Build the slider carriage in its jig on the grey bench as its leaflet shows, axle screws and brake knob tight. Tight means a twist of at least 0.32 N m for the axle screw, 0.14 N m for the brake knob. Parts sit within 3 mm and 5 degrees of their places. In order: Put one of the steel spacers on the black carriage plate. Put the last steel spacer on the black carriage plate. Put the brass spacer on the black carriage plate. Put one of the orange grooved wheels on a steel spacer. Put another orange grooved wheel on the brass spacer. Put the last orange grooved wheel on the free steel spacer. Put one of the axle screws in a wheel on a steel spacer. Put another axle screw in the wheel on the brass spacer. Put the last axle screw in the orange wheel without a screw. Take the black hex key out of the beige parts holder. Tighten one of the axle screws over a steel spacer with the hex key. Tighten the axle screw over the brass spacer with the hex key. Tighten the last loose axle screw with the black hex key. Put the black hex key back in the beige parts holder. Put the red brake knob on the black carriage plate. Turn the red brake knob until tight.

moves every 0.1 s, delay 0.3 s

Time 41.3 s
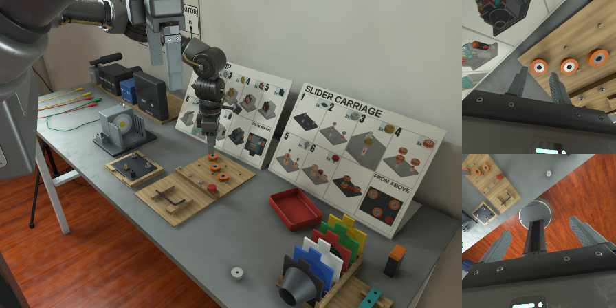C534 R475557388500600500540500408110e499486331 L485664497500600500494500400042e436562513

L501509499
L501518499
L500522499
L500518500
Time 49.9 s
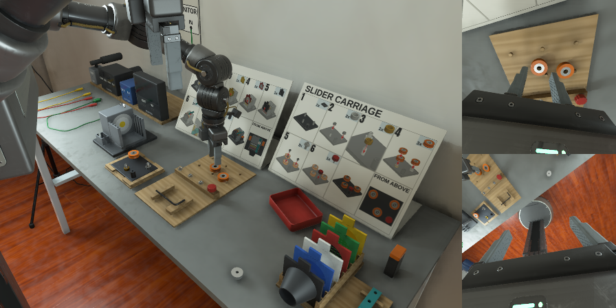C534 R475557388500600500540500408110e499486331 L488664481500600500538500408042e441565505

L500511500
hold
hold
L500500500500500500485
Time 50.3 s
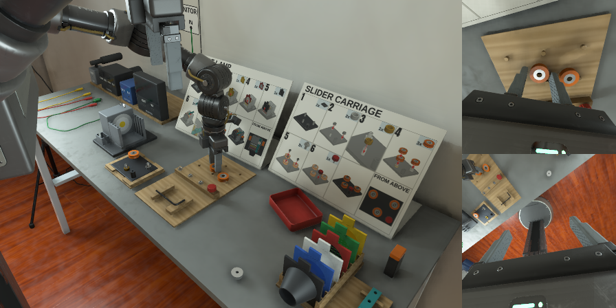C534 R475557388500600500540500408110e499486331 L488671481500600500540500408042e441570502

L500500500
hold
hold
hold
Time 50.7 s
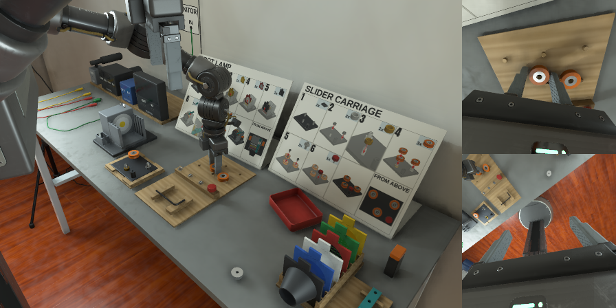C534 R475557388500600500540500408110e499486331 L488672481500600500540500408042e441571502

hold
L500500500500500500492
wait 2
L500492500
L498482500
L492469500500501500500e495479518
L481464498500503500500e491475524
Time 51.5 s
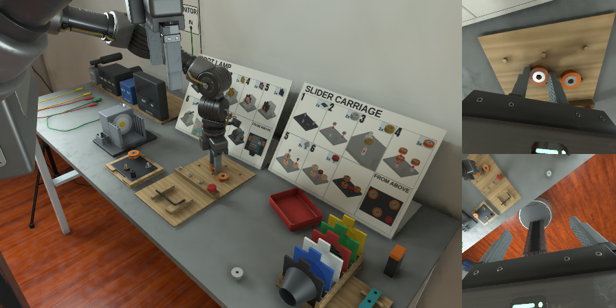C534 R475557388500600500540500408110e499486331 L488672481500600500540500408034e441571502

L465468499500505500500e482479531
L451479498500506500500e474489533
L442489498500507501500e470496532
L439493498500507501500e470499528
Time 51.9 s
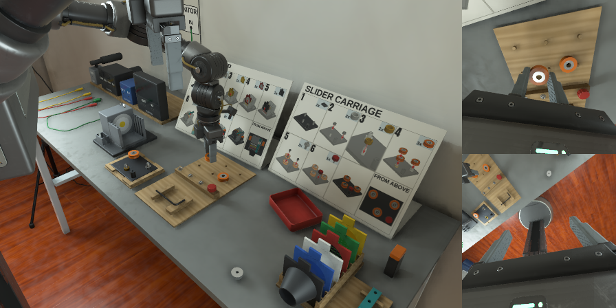C534 R475557388500600500540500408110e499486331 L483660481500600500537500407034e439564509

L439497498500508501500e471500525
L440499497500508501500e471503522
L441502497499507501500e472505518
L440504497500507501500
